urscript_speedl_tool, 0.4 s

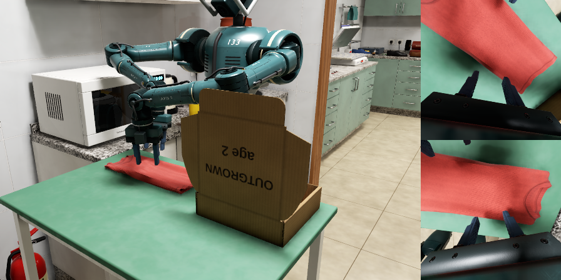R -209 445 1267, -8 99 -10, -97 -5 25, 52. L -209 445 1117, 5 100 6, 98 -4 -19, 52. Base. Camera 528, 0 32 95, 100 0 0

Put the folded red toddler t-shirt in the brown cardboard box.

speedl(in_tool([0.007, -0.066, 0.048, -0.02, 0.07, 0.52]), a=5) # right
rq_move(134) # right
speedl(in_tool([0.041, -0.047, 0.052, -0.02, 0.06, 0.62]), a=5) # left
rq_move(134) # left
set_base([0.000, 0.000, 0.000])
